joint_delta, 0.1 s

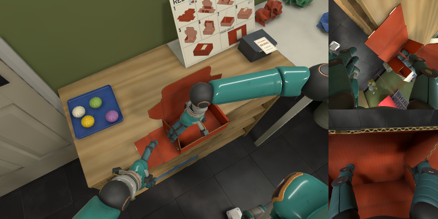R joints 92 14 -81 68 84 -72 -26, 474 111 826, 2 13 -99, -15 98 12, 126, tips 0 -75 145, 12 74 146, -12 74 146. L joints 69 97 -91 127 -103 17 14, 396 278 851, 39 -46 -80, 71 -41 58, 117, tips 0 68 145, 12 -66 147, -12 -65 147. Torso joints 468. Base. Camera 217 269 1531, 46 -13 -88, -36 -93 -5

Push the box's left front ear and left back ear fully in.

R489513492508510534490491t500507503i500500501m500499500 L393512588544215526677493t500498500i500505500m500505500 B500500500
